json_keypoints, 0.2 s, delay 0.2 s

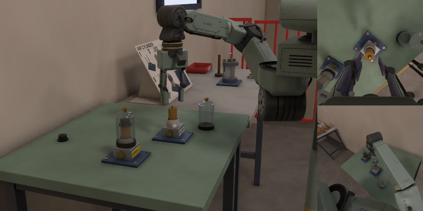R 551 31 138, 0 0 -100, -68 -73 0, 41. Base. Camera 41 1046 434, 47 -84 -28, -88 -48 -2
{"arm": {"points": [550.9, 31.6, 257.9, 571.9, 53.8, 137.9, 530.0, 9.1, 137.9]}, "base": [0.0, 0.0, 0.000]}

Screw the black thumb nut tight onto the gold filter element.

{"arm": {"points": [551.6, 31.6, 264.9, 572.3, 53.7, 144.8, 530.3, 9.0, 145.0]}, "base": [-0.2, -0.2, 0.000]}
